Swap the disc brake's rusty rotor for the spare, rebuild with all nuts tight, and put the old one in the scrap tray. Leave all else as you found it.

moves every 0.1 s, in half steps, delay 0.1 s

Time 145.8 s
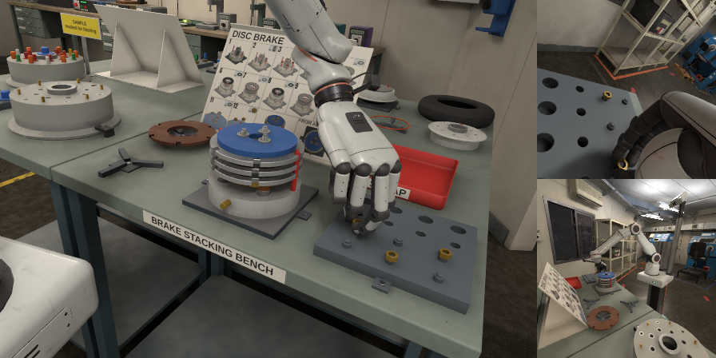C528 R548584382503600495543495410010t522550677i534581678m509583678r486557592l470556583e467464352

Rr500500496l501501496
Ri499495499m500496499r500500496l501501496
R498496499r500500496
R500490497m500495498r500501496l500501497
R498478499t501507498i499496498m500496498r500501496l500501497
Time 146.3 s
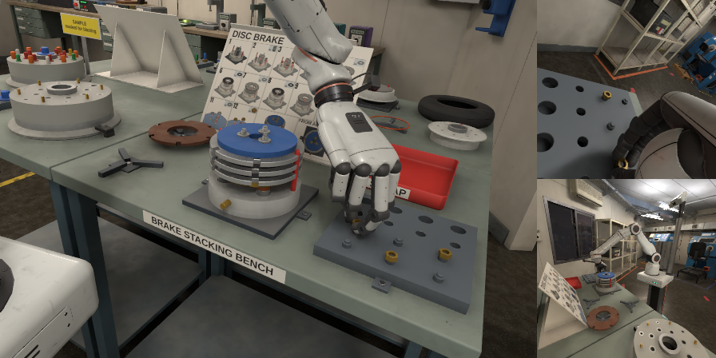C528 R548583382503600495543494410009t522551676i533580678m509583678r486557586l470557577e467464352

R497464500500498500500t500505499i500497499r499501496l500501497
R491442506500488500500m500497499r499501497l500501497
R482420511500476500500r499502498
R473396517500464500500t501507498r500502498
R465382524500452500500t501508498i499497499r500502498l500501499
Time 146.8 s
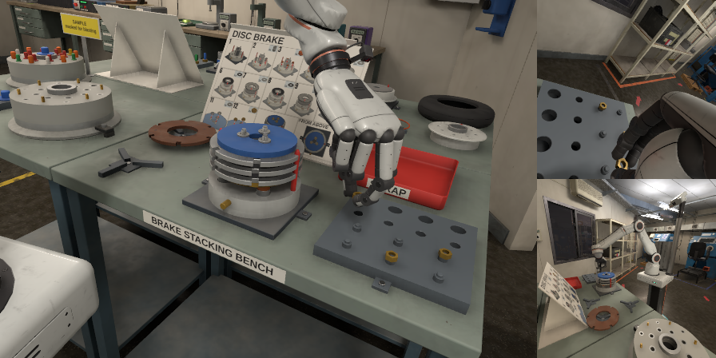C528 R544566384503600496558495419010t521550677i534580678m509582678r486560581l469559573e457454344

R447390538500436500500t501509497m499496498r500502498
R432414549500420500500t501509497i499496498m499495498
R421448556500410500500
R415478561500404500500
R411496566502402501500
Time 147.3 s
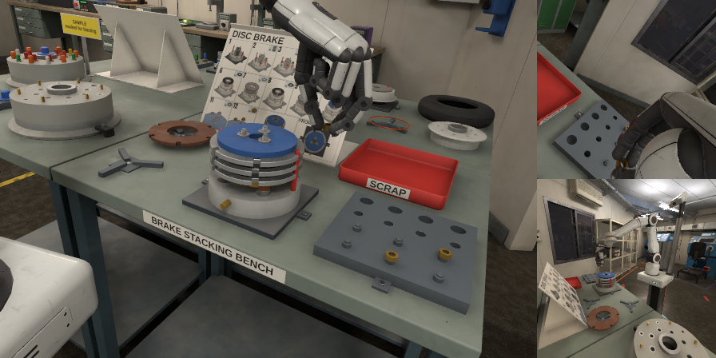C528 R526546398507600498598493483009t522551676i534580677m508582678r486561579l469560572e434442323

R412500565503404502500
R422504559505416504500
R436508550505432504500
R455510534503454502500
R472512521503472502500
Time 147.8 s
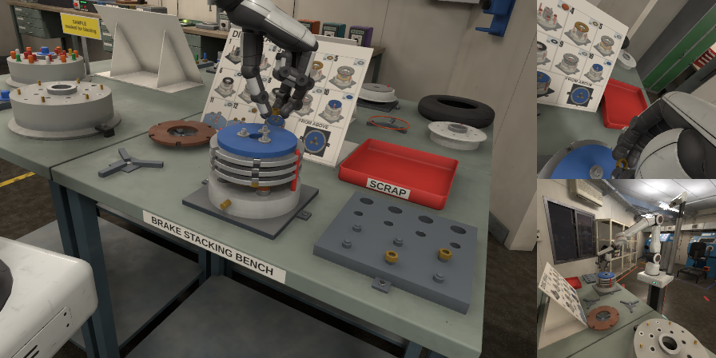C528 R507547413507600502585493552009t522551676i534580677m508582678r486561579l469560572e427440313

R484520511505486504500
R496524502
R501524498
R501518498t501505499i499498500m500497499
hold
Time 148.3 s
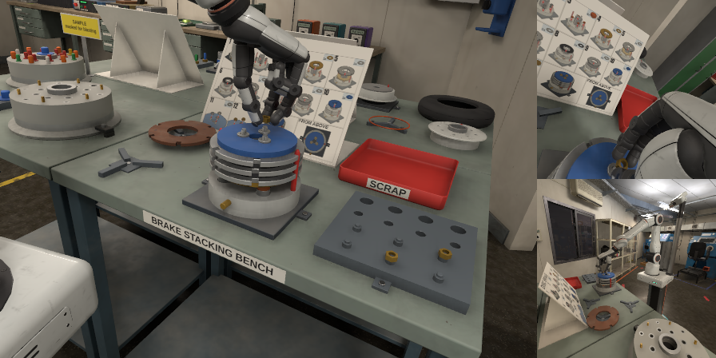C528 R505553415505600504582494557009t522551676i534580678m509582678r486561579l469560572e428440314

hold
hold
hold
R500502500
R502506501
R500506500
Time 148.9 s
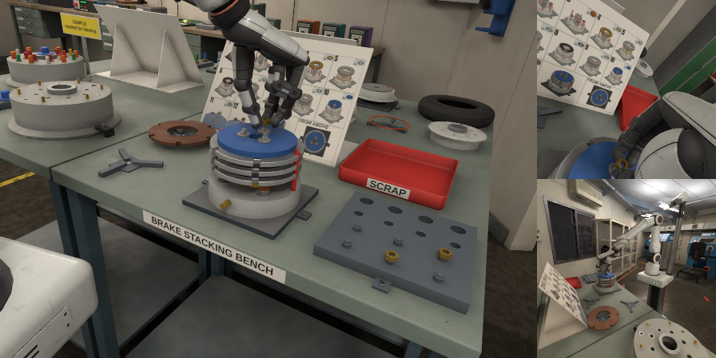C528 R505553415505600504582494557009t522551676i534581678m509582678r486561579l469560572e428440315

R497504498
R498502496
R501500496
R504500498
R504502501
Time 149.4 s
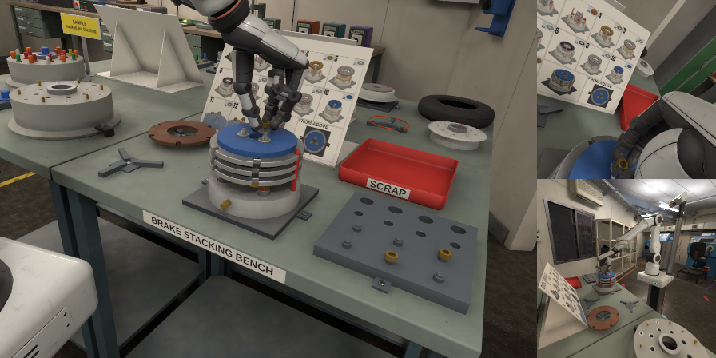C528 R505554414505600504582493557009t522551676i534581678m509582678r486561579l469560572e428440315

R500502503
R496502502t501507498
R496500499
R498500496t501508498m500497498
R500500497t501508498i499497499m500496498
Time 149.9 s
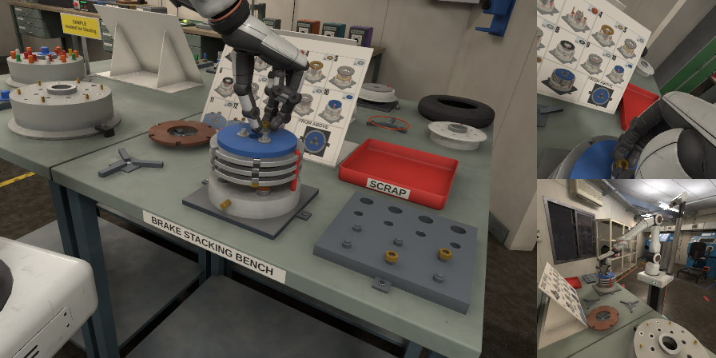C528 R505555415505600504582493557009t522551676i533580678m509582678r486561579l469560572e428440315

R500502500500502500500
R500502500499516502500
R500500500499532502500t501508497m500495498
R500500500498556499500
R500500500500576497500
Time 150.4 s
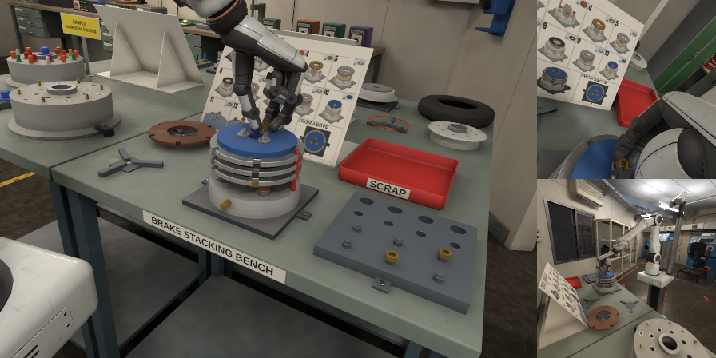C528 R505555415505600503591495541008t522551676i533580678m509582677r486561579l469560572e430441319

R500498503500586497500
R502498501498582499500
R502500501497550500500
R500498500497518500500
hold
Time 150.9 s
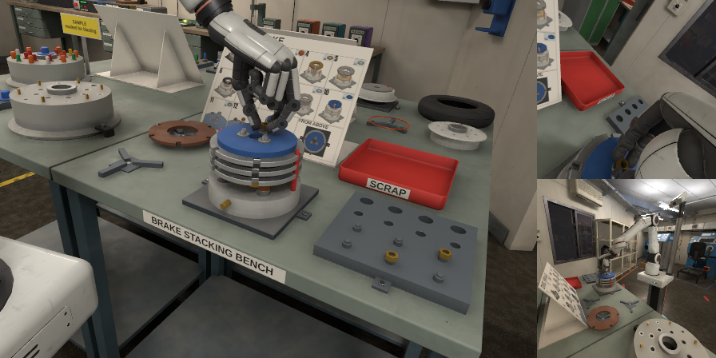C528 R505555415506600500598494480008t521551676i533579678m509581677r486561579l469560572e434444333

hold
R511496496500500507500t501507498i500498499m500497499
R521492495500500513500t500502500i500499500m500499500
R527492507503498510500t500501500i500501500m500501500
R530496517t500503499i500503501m500503501
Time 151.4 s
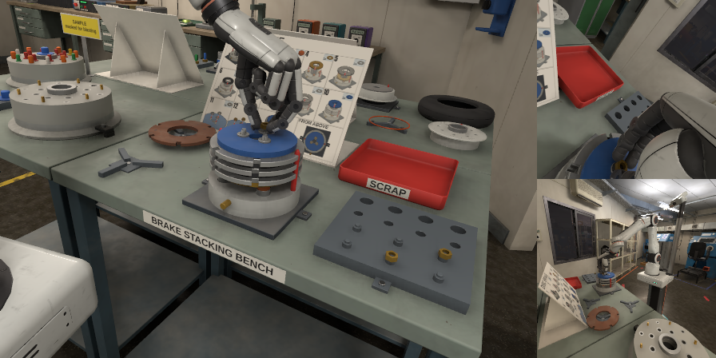C528 R506555415500600500598500480013t520545678i533579678m509580677r486561579l469560572e435444334

R534500511500498500500t502505498i500504500m500504500
R537502497t501505498i500504500m500504500
R528502479501498498500t498504498
R515502466501496498500t497502499
R496500462
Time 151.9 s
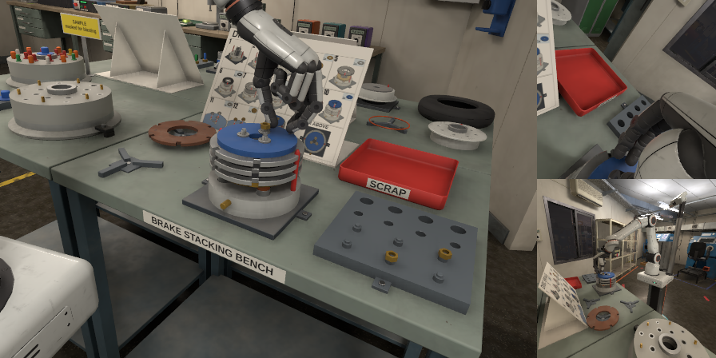C528 R514555416500600500598500482015t525548676i533584678m509585677r486561579l469560572e438445334

R481498466t495499500
R469498482500498500500t496496501
R466496499t498496501
R473496517500498500500t500495501
R482498531500496500500t502494501
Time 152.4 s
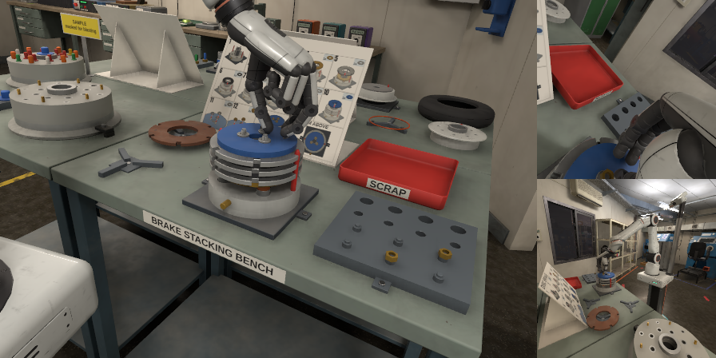C528 R509555411500600501599500484013t517550675i533584678m509586677r486561579l469560572e434443330

R500500537t505495501
R518502533500498500500t508498501
R531502518500498500500t509504500
R534502501t506508499
R529502481502498501500t502509499
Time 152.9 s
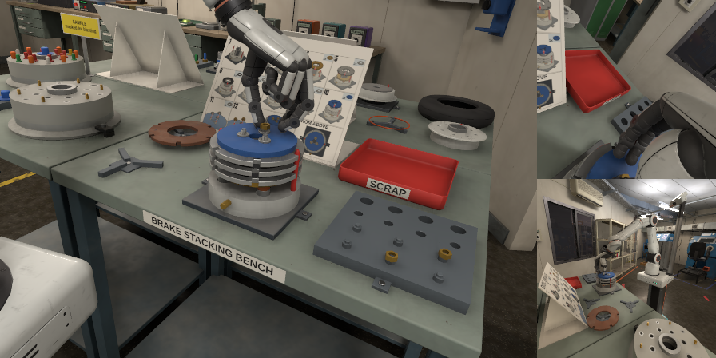C528 R511555418500600500599500486023t524540677i533584678m509586677r486561579l469560572e437445335

R517502467t499508499r501500500l499500500
R499500462501498498500t496505499
R483498465t494502499
R470496480500496500500t495497500r499500500l501500500
R467496498t497496501
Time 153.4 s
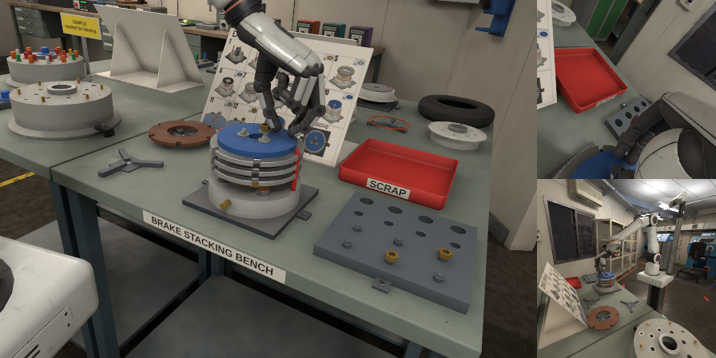C528 R513555411500600501599500488010t523554674i533584678m509586677r487561579l468560572e435443329

R471496516500498500500t498493502
R480498530500498500500t501491503
R498500536t504490503
R515502536500498500500t509492502
R528506523500498500500t511499501
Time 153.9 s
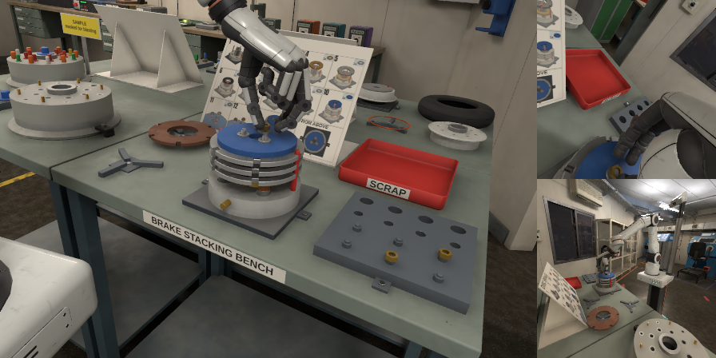C528 R508554416500600500600500490023t514540677i533584678m509586677r486561580l468560572e435444332

R535506503500498500500t509506499
R530504483500498500500t504508499
R519500467t501508498
R503498462501498498500t497507499
R486498465501496498500t493503499
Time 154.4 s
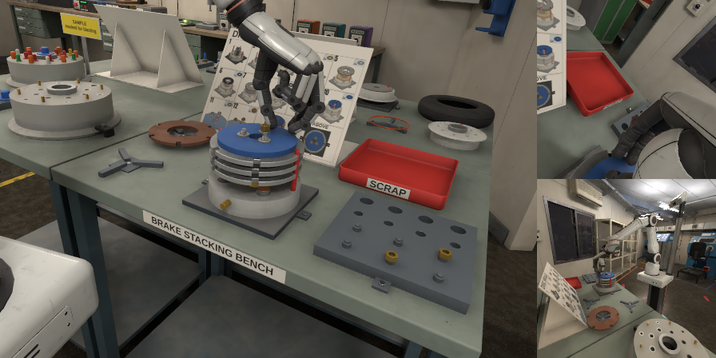C528 R515555415500600500600500492015t529548676i533584678m509586677r486561580l468560572e436444331

R471496479t493499500
R465498494500498500500t494496501
R469496515t496491502
R479498529499498502500t499490503
R495500536499496502500t503490503
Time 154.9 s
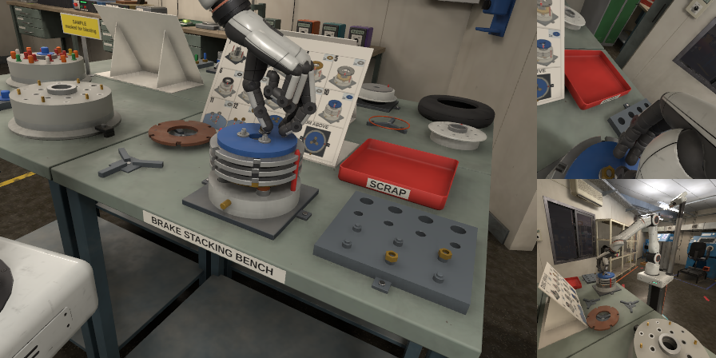C528 R508554413501600501600499494011t516552674i533584678m509586677r486561580l468560572e434443329

R512506534t506492502
R527510520t508496501
R533512502500498500500t507499501
R530510483t504502500
R520504470501498498500t500504500
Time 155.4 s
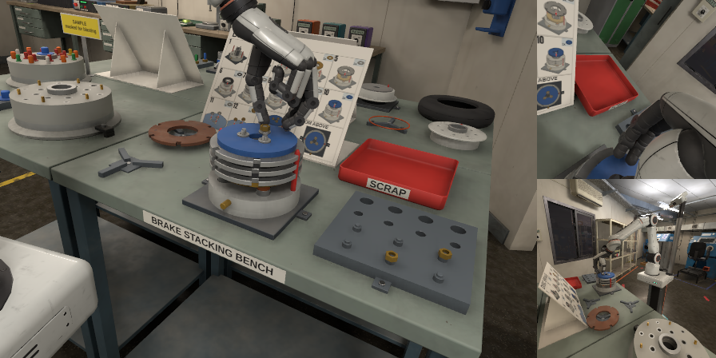C528 R513555418500600500600500497023t525540677i533584678m509586677r486561580l468560572e437444333

R503500462501498498500t496505499
R486498462500496500500t491503499
R473496473t490498500
R466498492500498500500t492494501
R468500513500498500500t496492502r500500501l501500501
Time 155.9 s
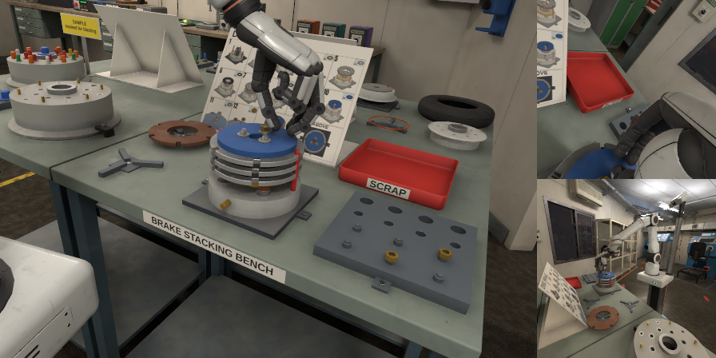C528 R511555411500600500600500498012t520552675i533584678m509586677r486561580l468560572e434442327

R480498527500498500500
R498500533500498500500t503495501
R512502534500496500500t506497501
R525506523t508502500
R534506505500498500500t508506500
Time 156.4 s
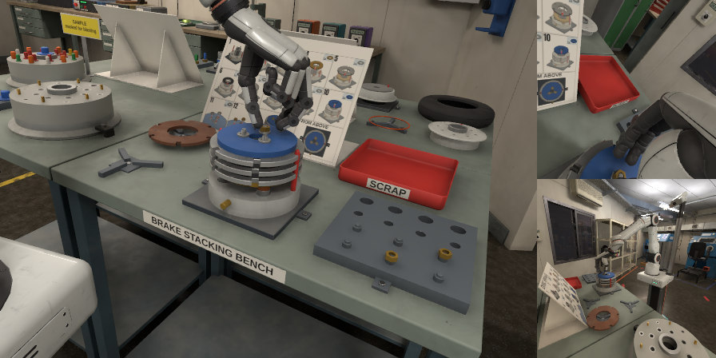C528 R509554418500600500600500501024t518539677i533584678m509586677r486561581l469560573e435444331

R531504485t504508499
R523502469t500508498
R506500462501498498500t497506498
R490498463500496500500t493503499
R476496475t494499500
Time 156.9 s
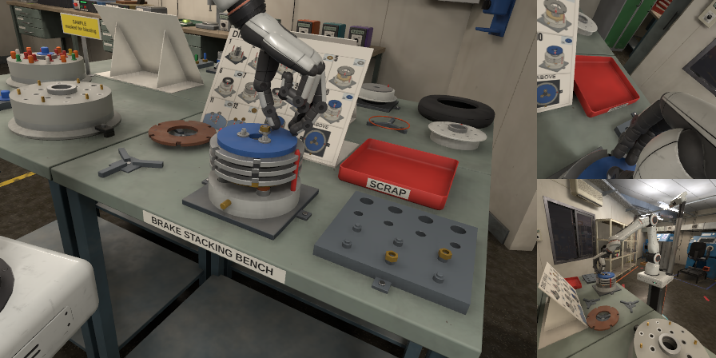C528 R514555414500600500600500503011t526552674i533584678m509586677r486561581l469560573e435443328

R467498491500498500500t495496501
R469498512t497494502i500501500r500499500l500499500
R478498526500498500500t500493502
R495500534t502494502
R511504533499498502500t505495502
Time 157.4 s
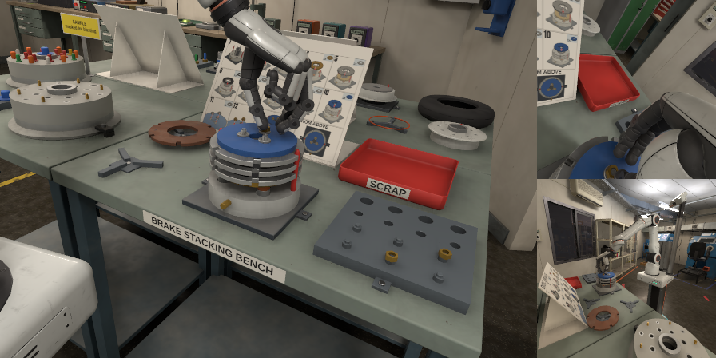C528 R508554415500600501600500505015t516549675i533585678m509586677r486560581l468559573e434442328

R523510522499496502500t506496502
R531512508t507498501
R531512488501498498500t509503500
R527512473t509510499
R513512465t506516498
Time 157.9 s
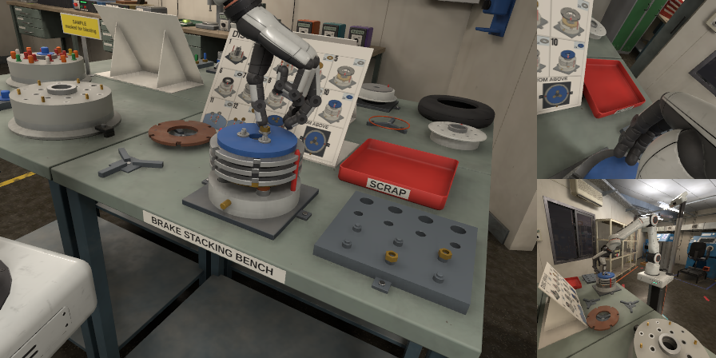C528 R513554417499600500600501507032t522531679i533585678m509586677r486560581l468559573e436443329

R499512464501498496500t501521496
R484512471t496524495
R476510485498498496500t493524495
R476508505t492520495
R483508517497496498500t492515496
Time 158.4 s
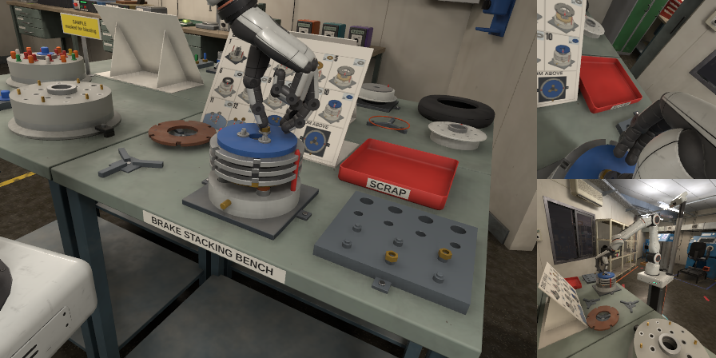C528 R509554413499600501600501509016t527548676i533585678m509586677r486560581l468559573e433442325

R483506513t494510497
R485506504t497506498
R491504498t499501499
R497502498t500497501
Rt501493502
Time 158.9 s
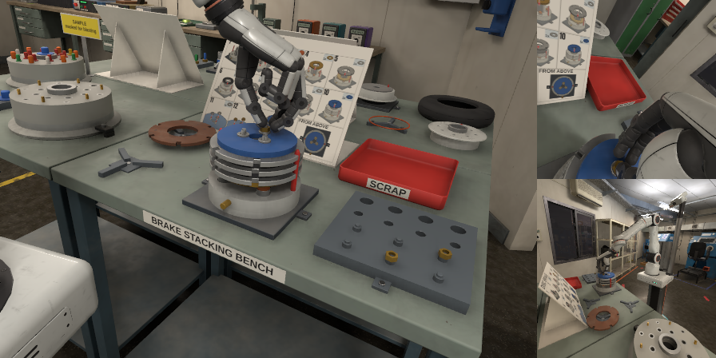C528 R505555415500600500599500510004t519560672i533585678m509586677r486560581l468559573e432442325

Rt501491503
Rt501489503
R498500499t501489503
R500496500t502492502
R501494498t501498501i500502500r500499503l501498503
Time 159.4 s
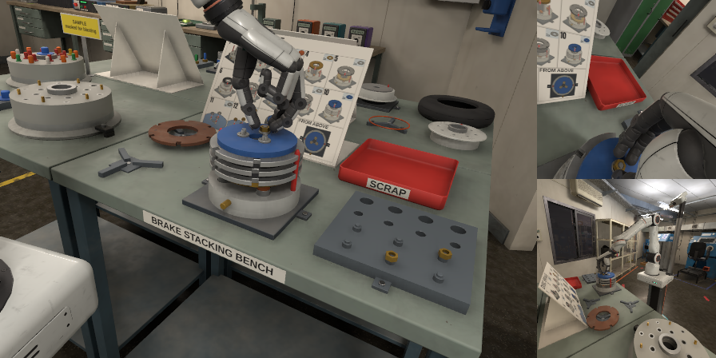C528 R505555415500600500599500510018t521546676i533585678m509586677r486560581l468559573e432442325

R501496498m500501500r500499505l501498505
Rr500499505l501499504
Rr500496506l502497504
Rr500497505l502498504
R498502499i501500500r500498504l501498504
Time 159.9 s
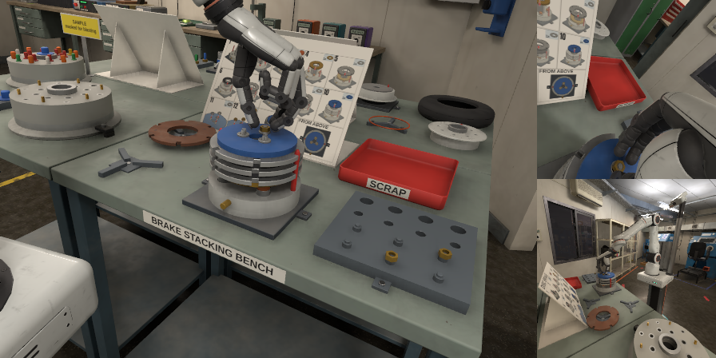C528 R505554415500600500599500510018t521547676i533587678m509586677r486556589l470554580e432442325

R498504499r500500503
Rl500500502
R501500498r500501502l500501502
hold
Rr500501502
